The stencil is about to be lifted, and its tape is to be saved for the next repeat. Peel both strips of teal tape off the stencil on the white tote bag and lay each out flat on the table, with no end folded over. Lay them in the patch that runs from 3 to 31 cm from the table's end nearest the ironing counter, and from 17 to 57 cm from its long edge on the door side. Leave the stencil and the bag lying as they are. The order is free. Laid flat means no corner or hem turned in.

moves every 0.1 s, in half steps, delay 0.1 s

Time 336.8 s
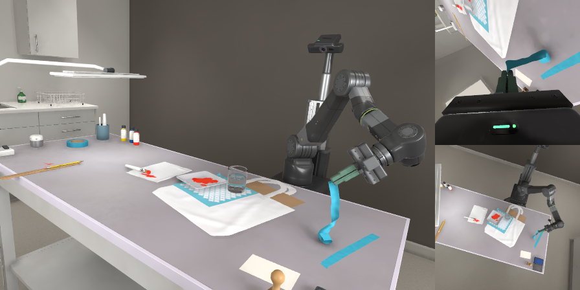C514 R585569448419559502555576467001e625500531

R445458488
R445460489
R445468489499500502500
R447478490
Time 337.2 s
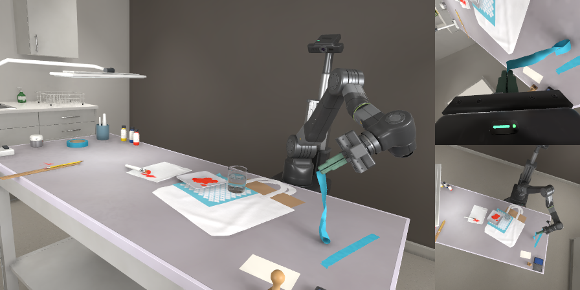C514 R573561445419559502555577467001e619500531

R454498492
R459516496
R463526497
R466528496
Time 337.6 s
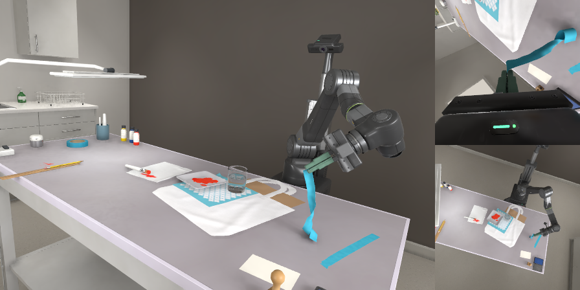C514 R565562443419558502555577467001e616501530

R471530498
R475534501
R486538504
R498542506
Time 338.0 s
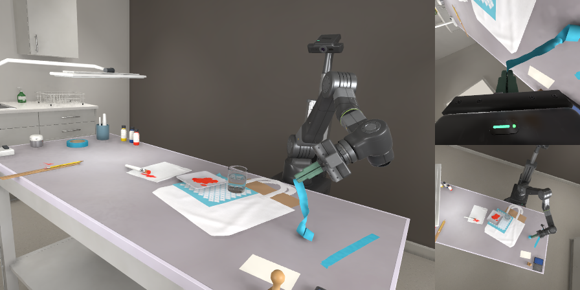C514 R559571443419558502555577467001e612504526

R506544506
R510544507
R514542510502498499500
R517540512507494496500
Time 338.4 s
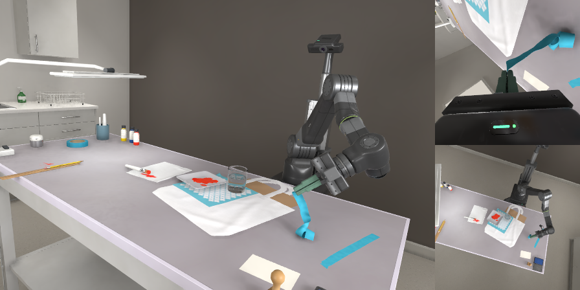C514 R561579443419558502554577467001e613506525

R523536515510490495500
R524532516512488495500
R524528516512488495500
R524528516514488496500
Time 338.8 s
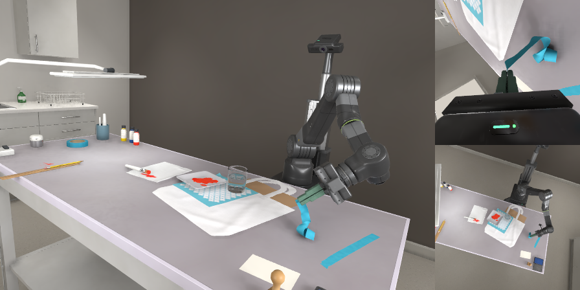C514 R566588446421561500560577479001e616506524

R526528516514488496500
R526530516514488496500
R524530516514486496500
R526530516514488496500
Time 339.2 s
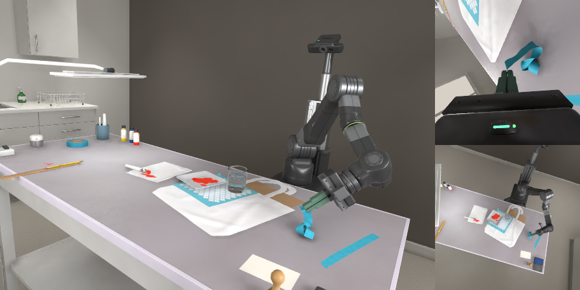C514 R572595449423563499563577493001e618506524

R530528518510490495500
R533528521507492496500
R535524521
R535522521502498499500
